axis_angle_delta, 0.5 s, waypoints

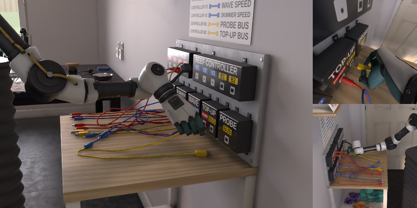R 468 -628 44, 42 -22 -88, -42 -90 3, 5, tips 19 32 107, 19 59 108, 7 46 62, -10 43 55, -22 42 50. Base. Camera -252 -1156 373, 69 68 -26, 70 -71 1

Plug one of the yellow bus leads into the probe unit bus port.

position: 0.8 -0.6 0.0; rotation: 0.86 -0.51 -0.01 0.7; gripper: 0.0; thumb: 0.1 0.8 -0.4; index: 0.1 -1.0 -0.6; middle: 0.0 -0.1 0.0; ring: 0.0 0.0 0.0; little: 0.0 0.0 0.0
base: 0.0 0.0 0.0
